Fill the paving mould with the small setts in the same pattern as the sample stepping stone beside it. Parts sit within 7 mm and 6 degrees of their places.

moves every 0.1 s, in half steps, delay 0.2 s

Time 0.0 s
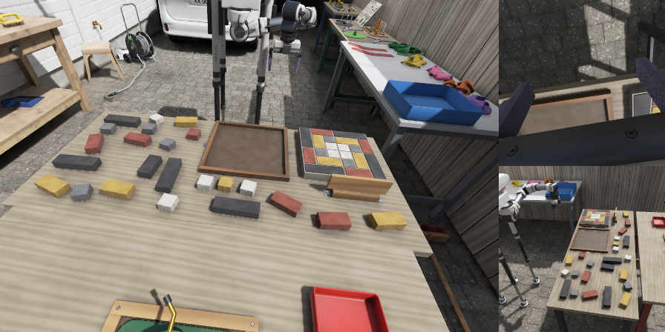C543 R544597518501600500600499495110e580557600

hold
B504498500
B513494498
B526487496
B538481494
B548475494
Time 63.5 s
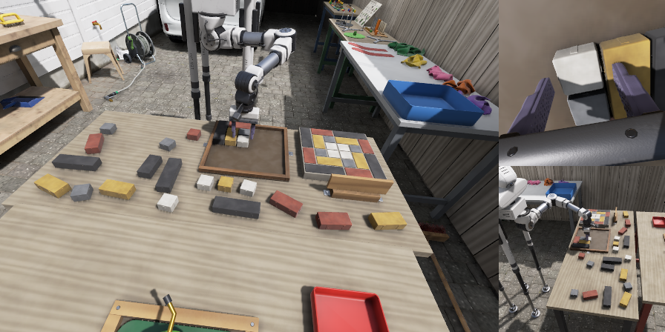C543 R501639446500600500400500510064e544567526

R448478459
R432486443
R421492435
R418496432500498500500
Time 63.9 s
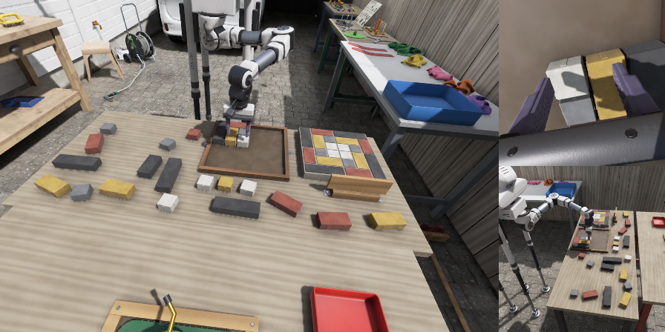C543 R494634440500600500400500510064e541564520

R415500432
R417502431500498500500
R417500431
R419500431
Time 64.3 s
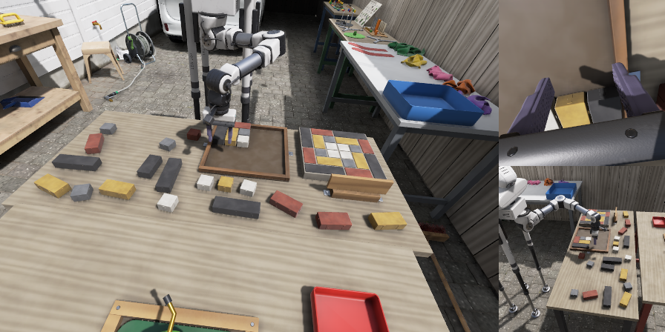C543 R477633426500600500400500509064e529565504

R418500432
R418502432499498499500
R417502431
R419502431
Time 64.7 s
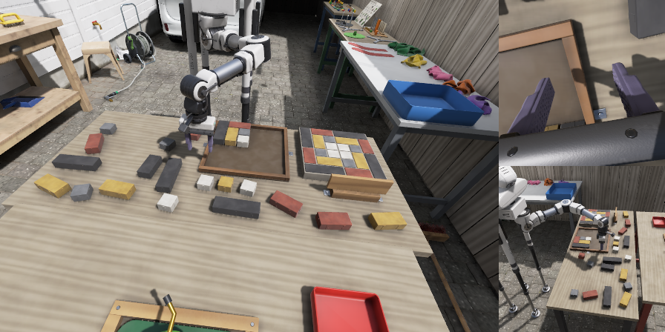C543 R460633413500600500400500509064e513567489

R424504435
R431506442499498501500
R450508457
R468508472
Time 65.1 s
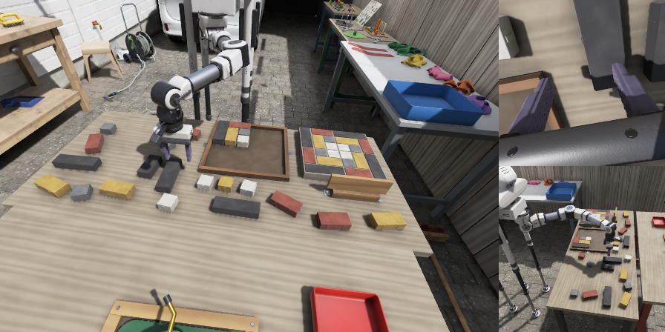C543 R446634401500600500400500508064e493569478

R488504486
R496502496
hold
hold
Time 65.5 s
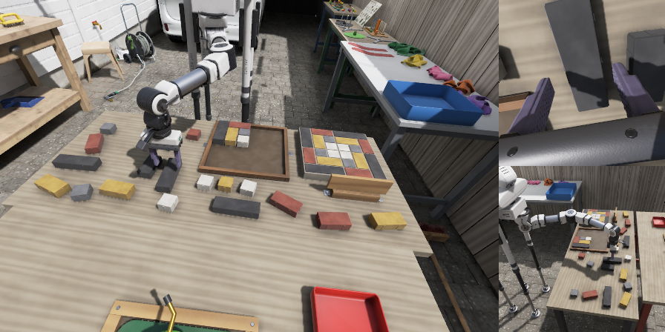C543 R438635394500600500400500507064e480572475

R499510499
R499524499
R497538500
R499542499
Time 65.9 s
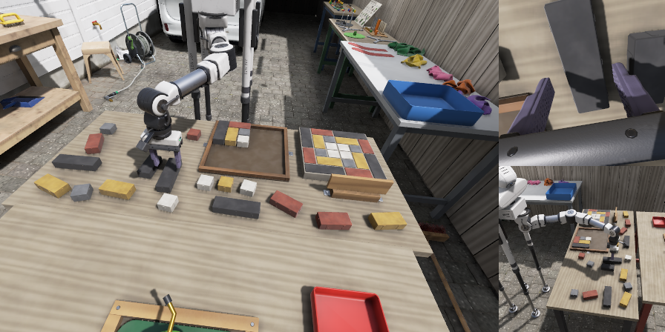C543 R437636394500600500400500507064e480572475

R499536499
R500526500
R499514501
hold
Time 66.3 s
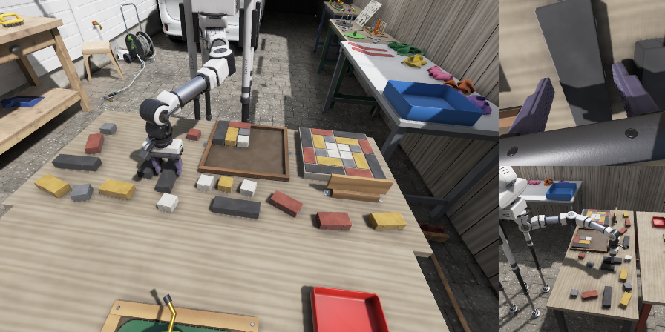C543 R437644394500600500400500507064e480576474

hold
hold
R501500499501502499460
R500500500501502499460
R500500500500500500460
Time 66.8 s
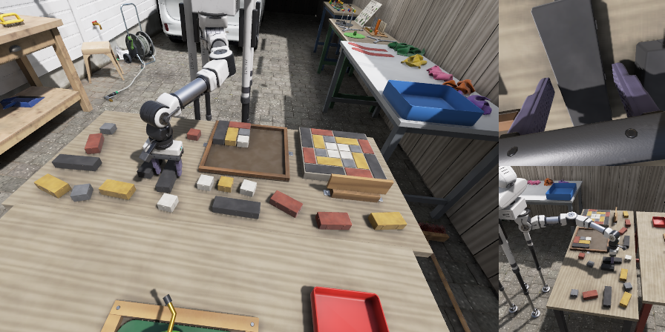C543 R437645394500600500400500507064e480577474

hold
R500498500500500500460
R500498500500500500490
R500492500500500500490
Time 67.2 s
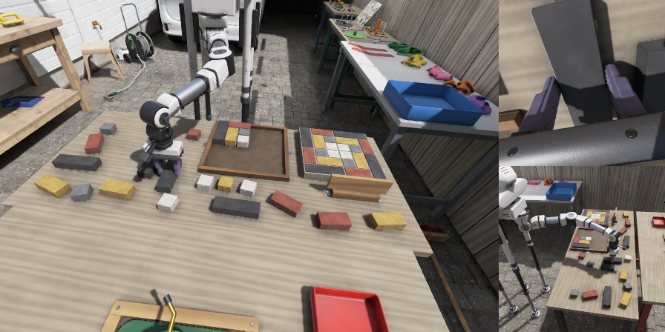C543 R437645394500600500400500507049e479577474

R500478500500500500490
R503456503500498500500
R510434507500496500500
R527426521500488500500
R549434539500476500500
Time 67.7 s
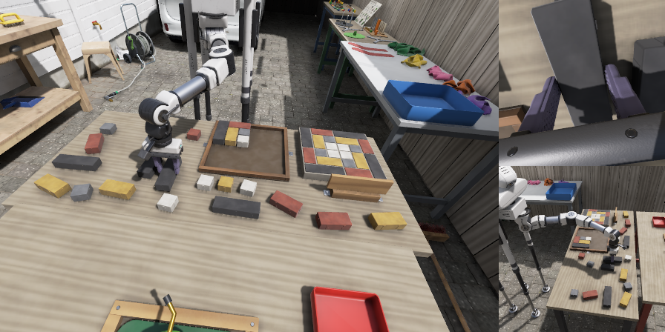C543 R437643394500600500400500507049e480575474

R569452555500468500500
R578472564500462500500
R581484566501462501500e604488550
R581492566503460500500e594490555
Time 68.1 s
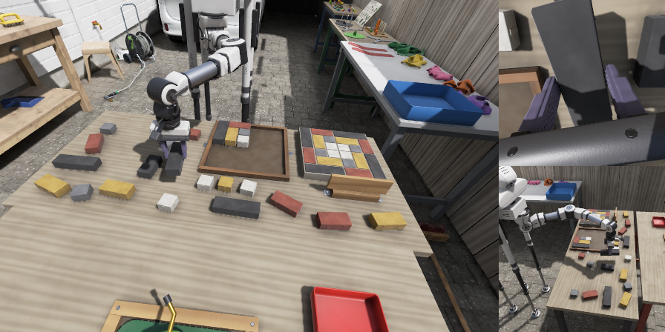C543 R446629401500600500400500493049e494567479

R582496568503460500500
R582498568501460499500
R583498566500462500500
R582498565500462500500
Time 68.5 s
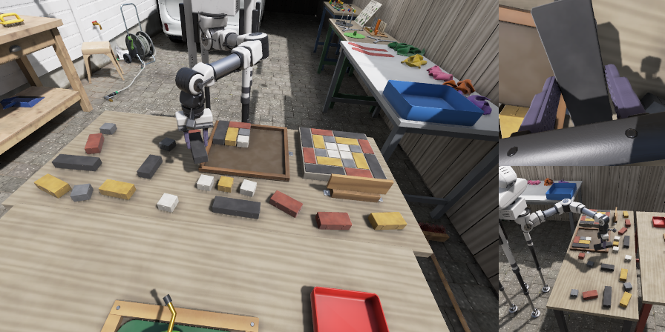C543 R462628414500600500406500466049e513564490

R581498566500460500500
R581496566501460501500
R581496566501460501500
R582496565501462499500
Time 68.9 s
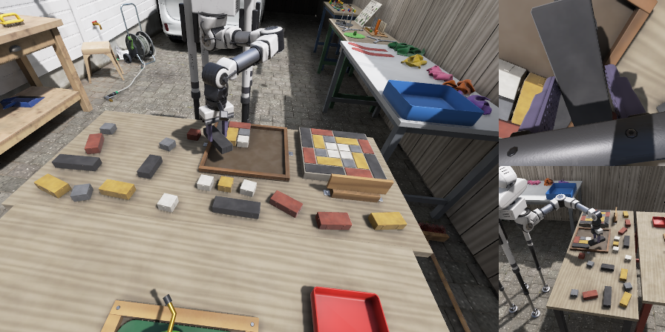C543 R479628427500600500419500442049e528561504

R581498566501462499500
R579498565500462500500
R579496565501462501500
R582496565500462500500
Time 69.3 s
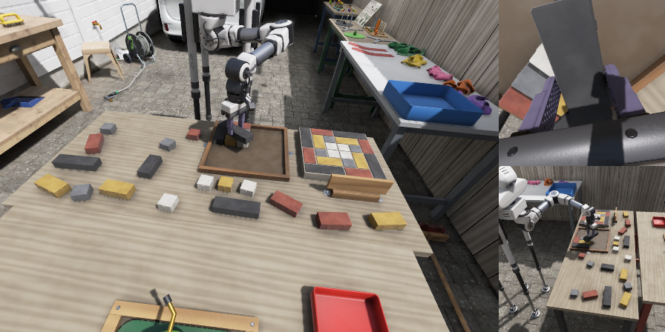C543 R494628439500600500435500424049e539558520

R582498565501460499500
R581500566501460499500e524498584
R578504564501462501500e520502580
R573512559500466500500
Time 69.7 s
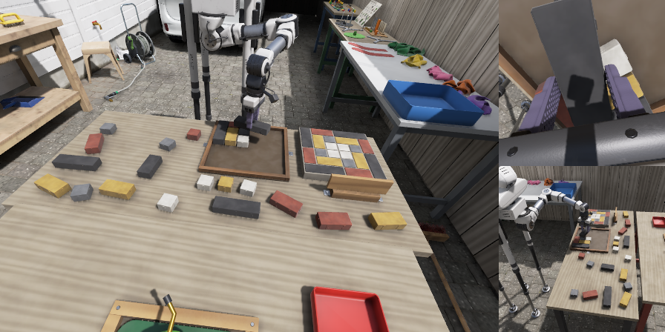C543 R510628452500600500458500409049e546555538

R560520547500472500500
R537524530500482500500
R516518515500490500500
R506508506
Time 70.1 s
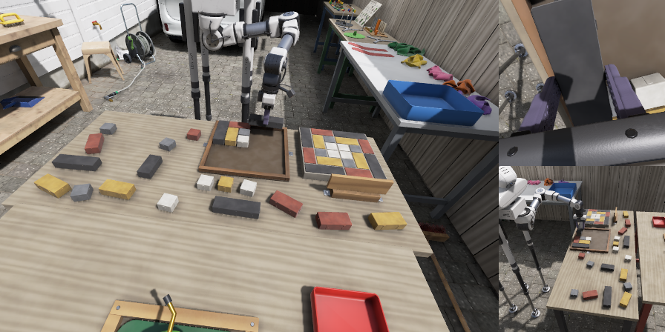C543 R527631466500600500485500401049e550556553

hold
hold
hold
R500504497
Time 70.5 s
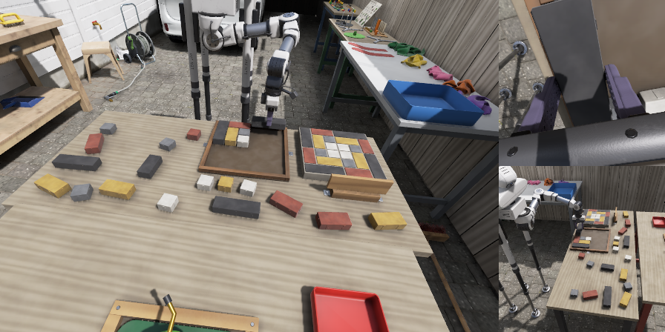C543 R530633468500600500490500401049e550557555

R501512499500502500500
R501522499
R500526500
R496522501
R493514502
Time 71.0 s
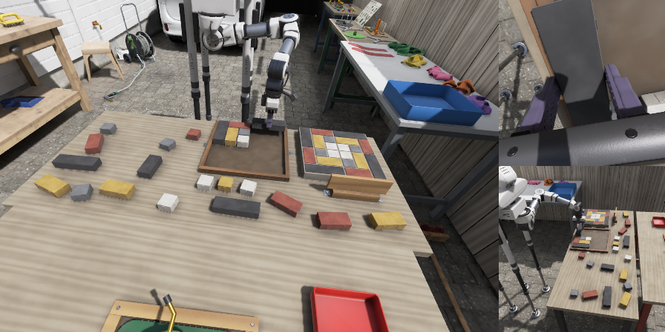C543 R530635467500600500489500401049e550559554

R493508502
R496510501
R499514504
R500514506
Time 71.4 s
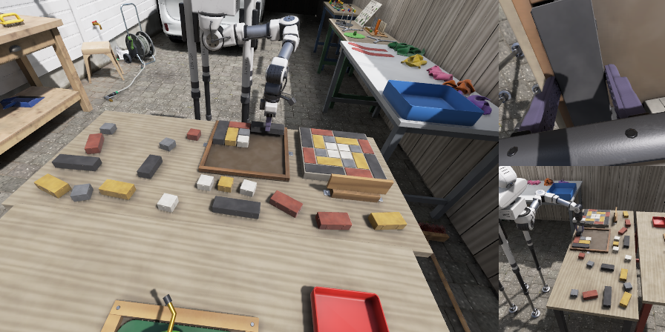C543 R529640467500600500489500401049e551561553

R500510506
R500508503500500500515
hold
R499502499
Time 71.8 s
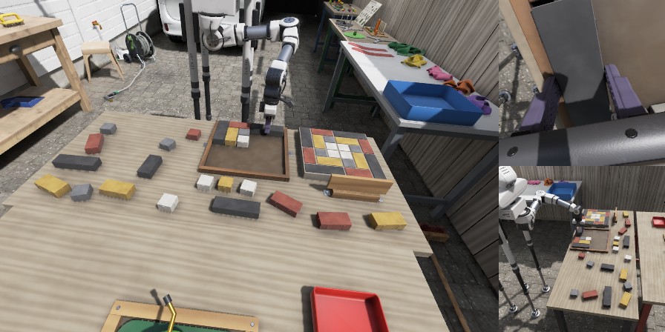C543 R529643468500600500489500401049e551562554

hold
R500502500
hold
hold
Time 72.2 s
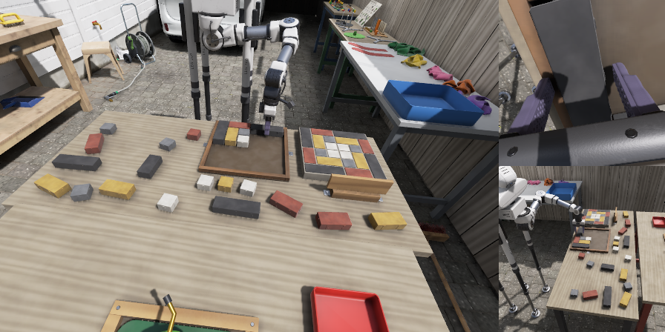C543 R529644468500600500489500401064e551562553

hold
R500486500
R500468500
R500444500
R500428500
R500414500
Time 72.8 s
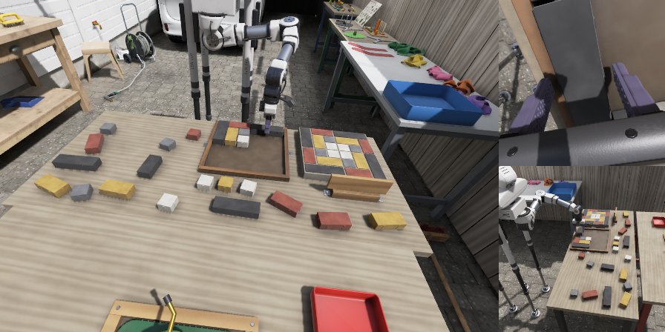C543 R529641468500600500489500401064e551561554

R500412500
R500430500
R501454501
R501480501
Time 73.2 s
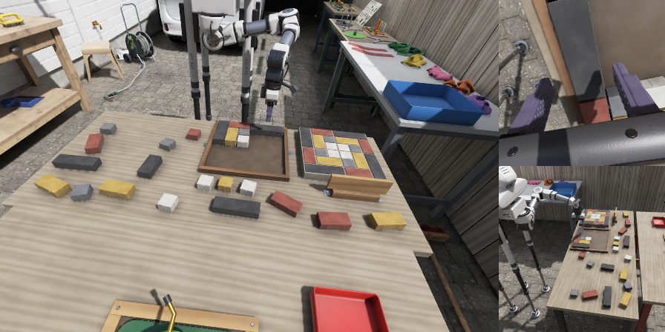C543 R529625468500600500489500401064e549552556

hold
hold
hold
hold
B502498500
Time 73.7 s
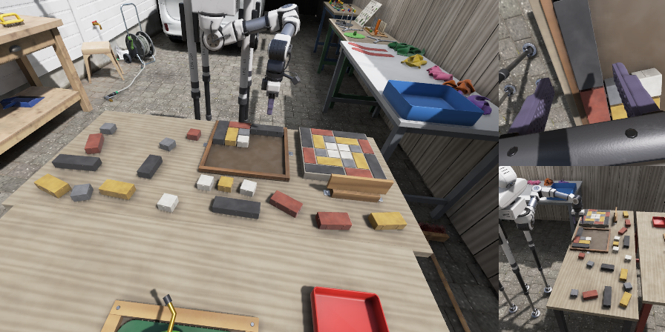C543 R529619468500600500489500401064e548549557

B511492500
R499500499 B524484500
B537475501
B546469501
B551466501
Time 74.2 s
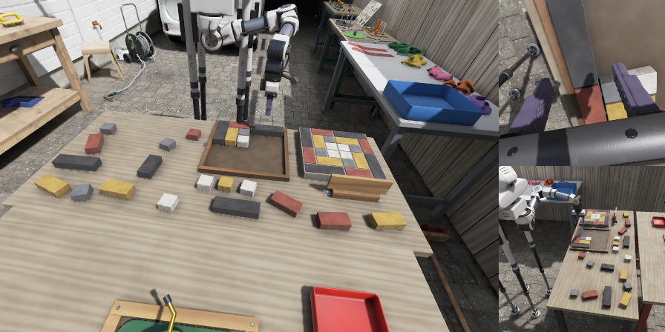C543 R526619465500600500489500401064e545550553

B552465501
B549467501
B541472501
B531480500
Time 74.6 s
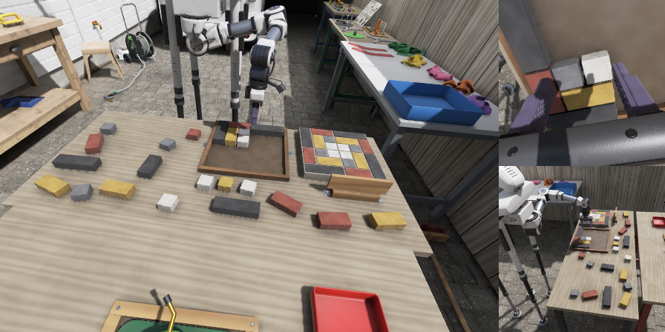C543 R513619449500600500489500401064e530550535

B518488500
hold
hold
hold
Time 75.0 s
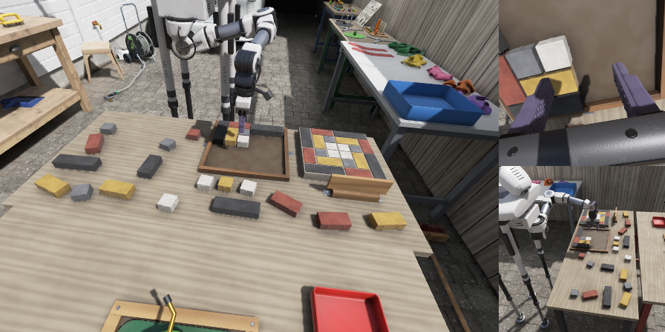C543 R500619433500600500489500401064e520549522

hold
hold
hold
hold
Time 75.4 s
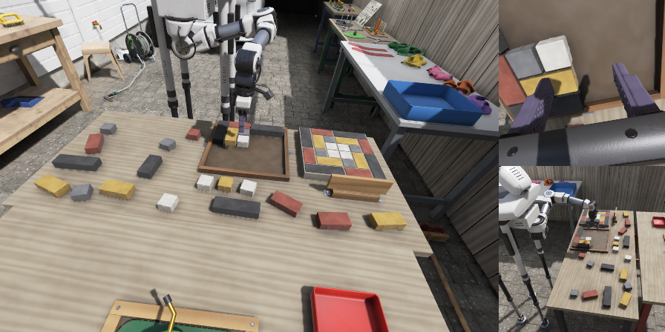C543 R501619434500600500489500401064e520550522

hold
R484500493
R466500487500502500500
R437502476500504500500
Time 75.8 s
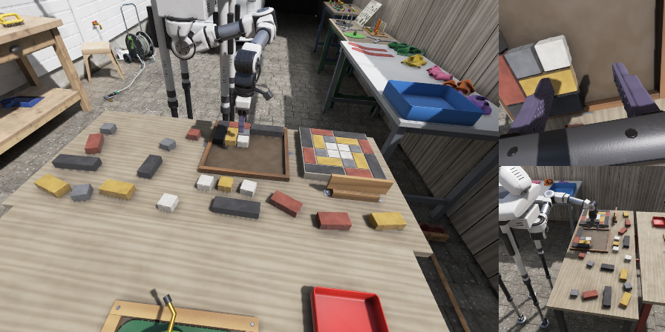C543 R500619434500600500489500401064e520550522

R417502468500506500500
R402502461500506500500
R396502458500506500500
R393502458500508500500
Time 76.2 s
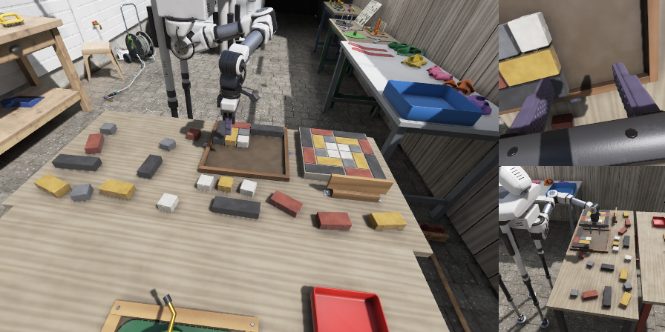C543 R489619429500600500487500401064e518549515

R393502458500508500500
R393502458500506500500
R393502458500506500500
R394502457500506500500e459508413
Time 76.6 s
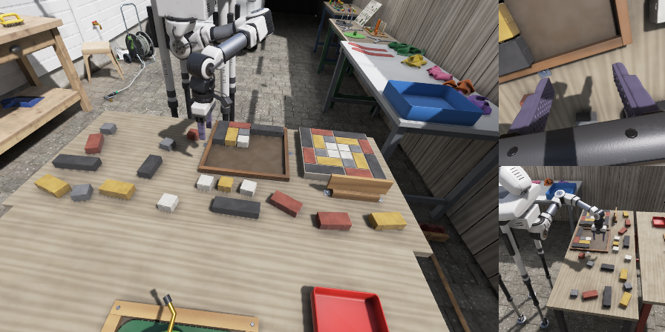C543 R468620421500600500482500402064e514547499

R394502457500508500500
R393502458499508501500
R393502458499506501500
R396502458500506500500
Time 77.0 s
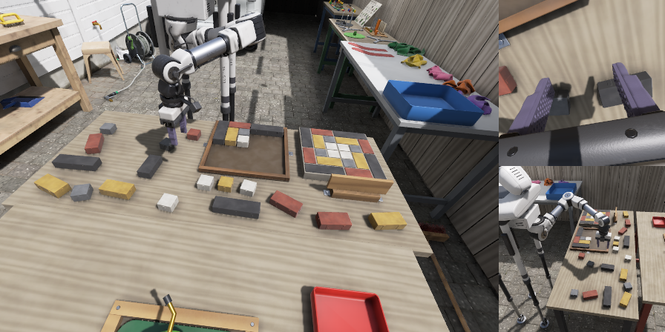C543 R443620411501600500477501403064e505548481

R394502457500508500500
R394504457500508500500
R393504458499506501500
R393502458499506501500
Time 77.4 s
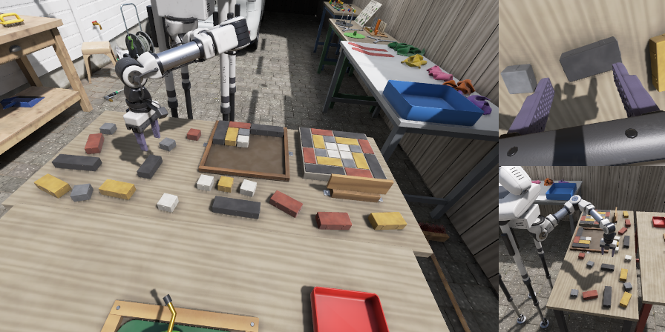C543 R421621403500600500472501404064e491549464

R395502460500506500500
R396502458500508500500
R394502457
R394502457499506501500
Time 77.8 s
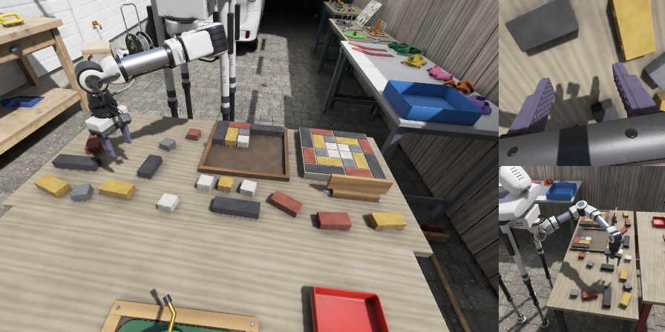C543 R400621395500600501468501405064e474551451

R393504458499508499500
R394504457499508499500
R394506457499506501500
R396514458499506501500
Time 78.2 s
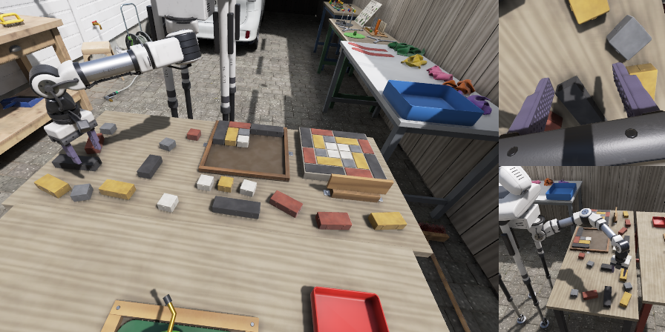C543 R378622386501600501463501407064e453555443

R399524458499506501500
R412540465499506499500
R433554472497504500500
R461554482
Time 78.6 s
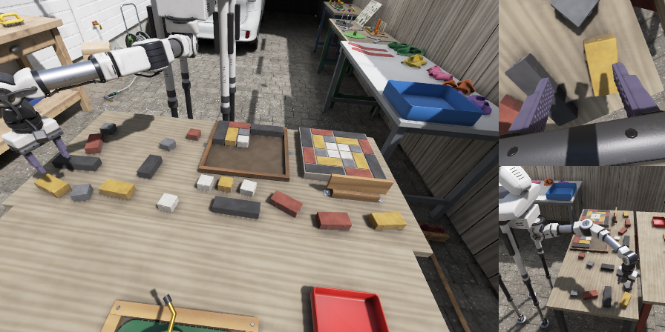C543 R357625378500600501459501409064e427562439

R484542490499502501500
R496524496
hold
hold
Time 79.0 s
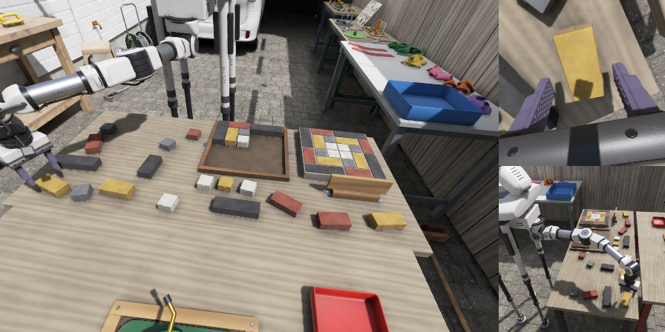C543 R350634375500600500457500410064e413570441

hold
R499508504
R496520507500498500500
R495532509
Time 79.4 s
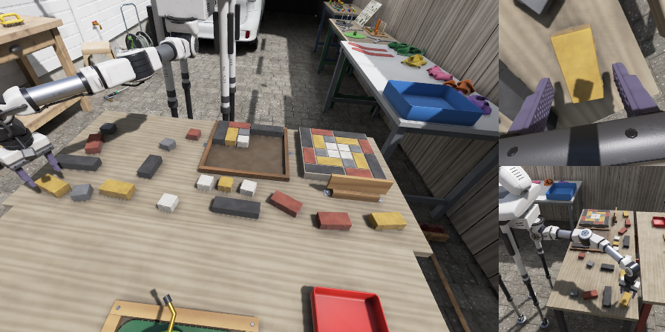C543 R349635375500600500457500410064e412571441

R496538504
R497532503
R499524501
R500512500
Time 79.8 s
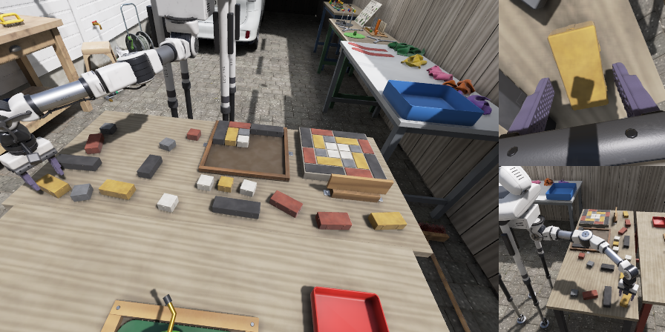C543 R348641377500600500458500409064e413573440

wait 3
R500500500500500500460
R500500500500500500460
R500500500500500500460
hold
hold
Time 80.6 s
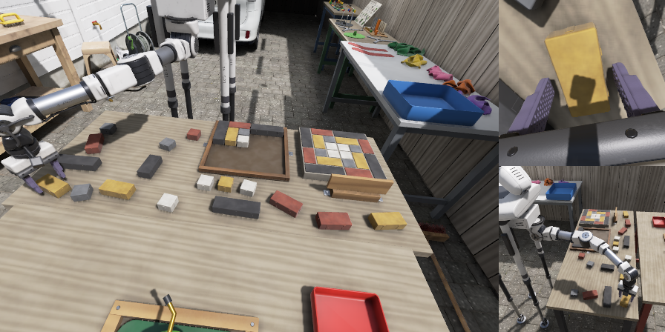C543 R348644377500600500458500409064e412575440

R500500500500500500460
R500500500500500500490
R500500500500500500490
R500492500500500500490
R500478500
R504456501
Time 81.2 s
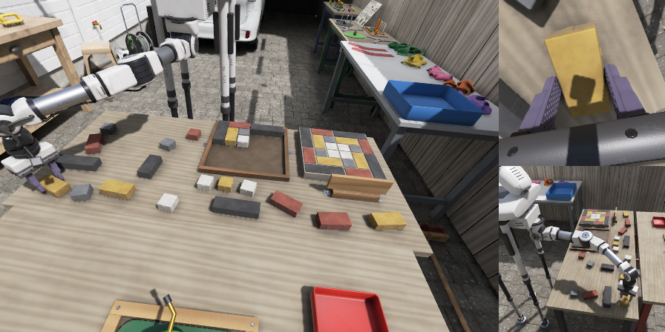C543 R348644377500600500458500409049e412575440

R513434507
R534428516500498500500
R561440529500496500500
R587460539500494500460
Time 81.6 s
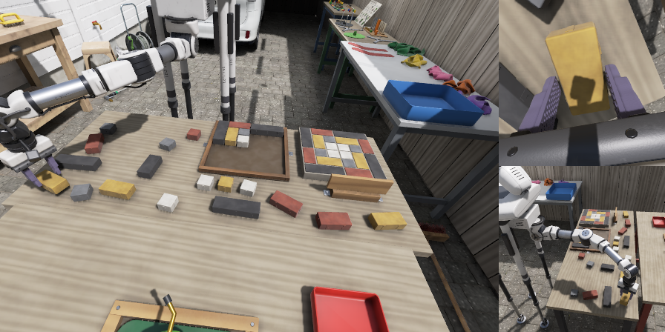C543 R349636377500600500458500409049e415570440

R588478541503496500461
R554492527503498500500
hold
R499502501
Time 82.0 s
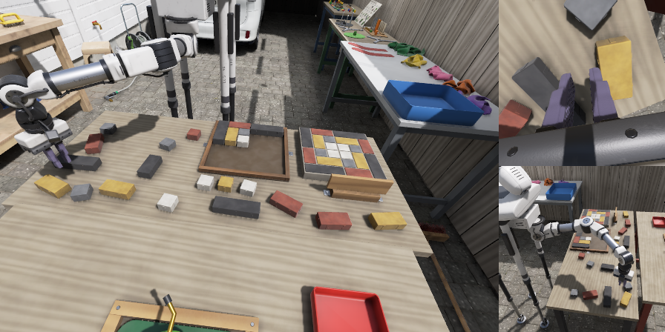C543 R364627384500600499461499408010e436561439

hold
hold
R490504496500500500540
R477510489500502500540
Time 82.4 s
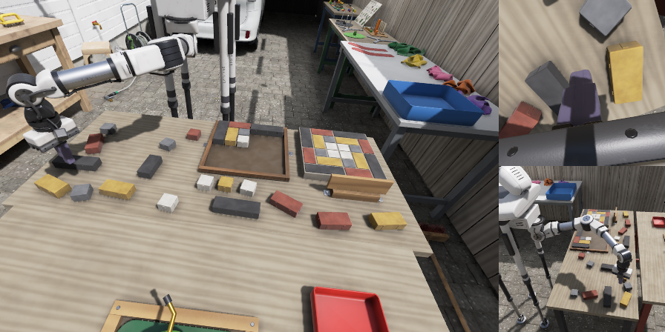C543 R366627385500600500461500408000e439560440

R459518480500502500540
R444524471500502500540
R437528470500502500540
R441526471500504500536
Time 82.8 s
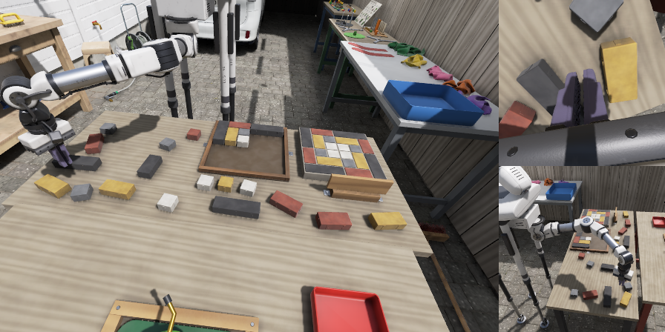C543 R362628383500600500460500408013e433562439

R454520478
R469514484
hold
R496502496
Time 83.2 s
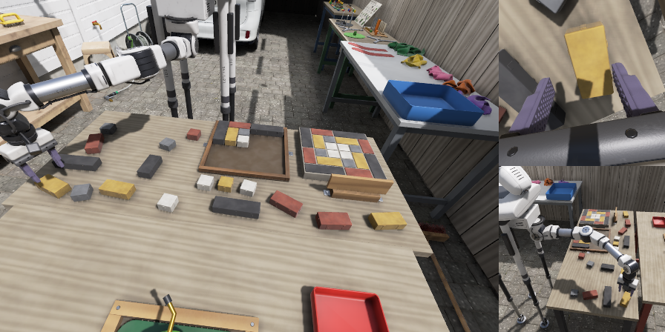C543 R351633378500600501458501409064e416569440

hold
hold
R499510501
R499522501
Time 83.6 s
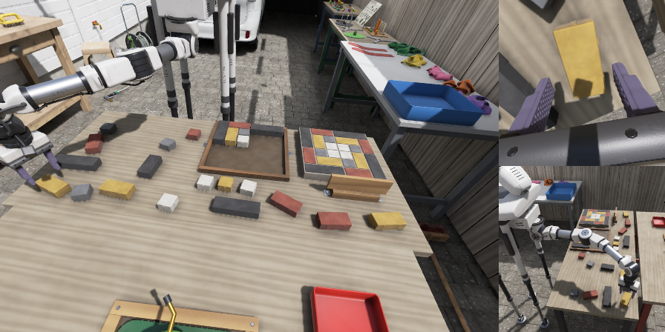C543 R349634376500600500458500409064e413570441

R500536500499500499500
R500542500
R500536500
R500524500
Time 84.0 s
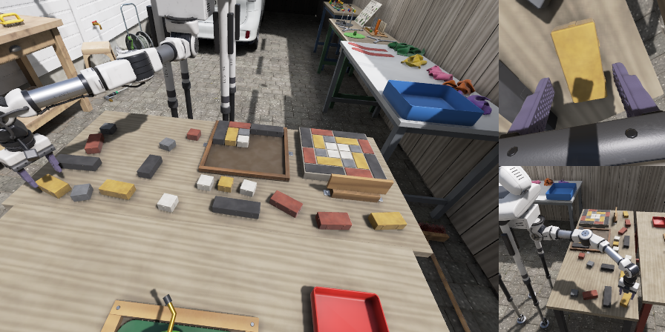C543 R349638376500600500458500409064e413572440

R500512500
hold
hold
hold
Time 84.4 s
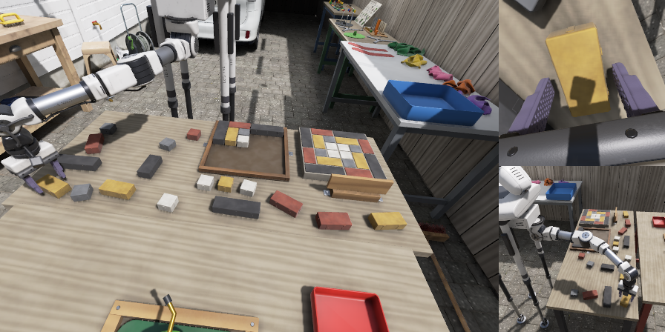C543 R349644376501600500458500409064e412575440

R500500500499500501460
R500500500499500501460
R500500500500500500460
hold
R500500500500500500460
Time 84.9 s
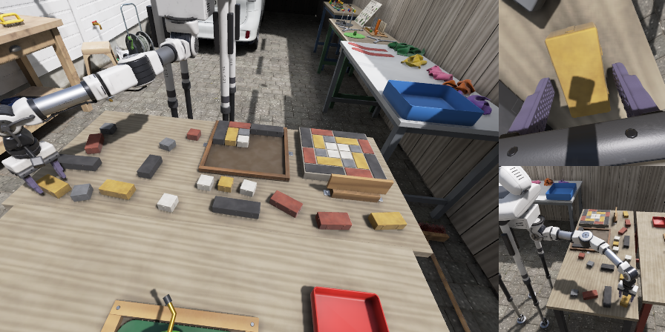C543 R349644376500600499458499409064e413575440

R500500500500500500490
R500492500500500500490
R500478500500500500490
R504456501
